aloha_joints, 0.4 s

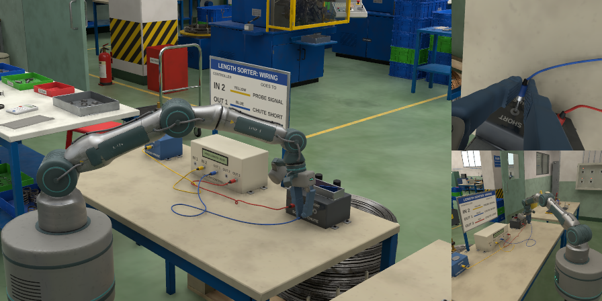R joints 59 60 49 -11 64 -32, 392 -684 870, -8 -19 -98, 37 90 -21, 11. Torso joints 103. Base. Camera -1452 -1263 1735, 86 40 -32, 42 -91 1
[1.030, 1.042, 0.858, -0.189, 1.119, -0.564, 0.12, 0.103, 0.000, 0.000, 0.000]

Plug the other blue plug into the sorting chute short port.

[1.022, 1.075, 0.789, -0.187, 1.154, -0.563, 0.00, 0.103, 0.000, 0.000, 0.000]
